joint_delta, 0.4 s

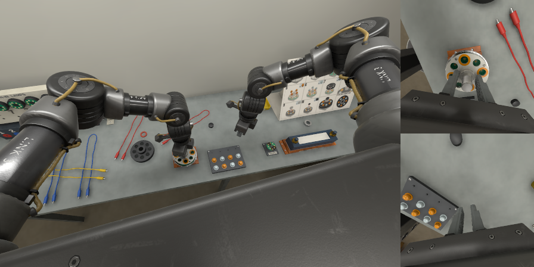R joints 84 38 -124 104 -54 -14 -74, 448 -299 874, 0 0 -100, 73 -68 0, 17. L joints 77 -8 -117 83 -63 -9 65, 424 -27 860, 0 0 -100, 89 -45 0, 38. Torso joints 864. Base. Head -15 60. Camera 115 -18 1543, 48 -13 -87, -26 -97 0

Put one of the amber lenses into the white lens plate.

R476512514590475430695512 L540527533579463505544500 B500500500
